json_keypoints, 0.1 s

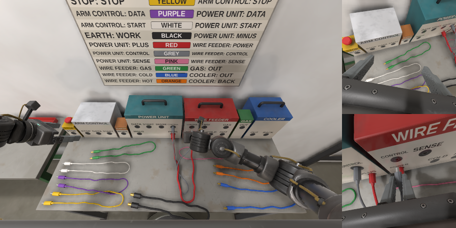R 531 -114 138, 62 -1 -79, 0 -100 1, 15. L 440 416 315, 50 -28 -82, -48 -88 0, 110. Base. Head 0 51. Camera 126 0 820, 62 0 -78, 0 -100 0
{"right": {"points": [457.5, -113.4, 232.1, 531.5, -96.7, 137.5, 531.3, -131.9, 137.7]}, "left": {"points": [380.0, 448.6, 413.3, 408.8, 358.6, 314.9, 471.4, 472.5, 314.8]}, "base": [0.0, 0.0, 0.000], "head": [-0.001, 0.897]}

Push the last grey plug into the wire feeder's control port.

{"right": {"points": [466.5, -115.1, 228.6, 540.3, -105.5, 133.9, 540.2, -125.8, 134.0]}, "left": {"points": [380.0, 448.8, 413.3, 408.8, 358.8, 314.9, 471.4, 472.7, 314.8]}, "head": [-0.001, 0.896]}
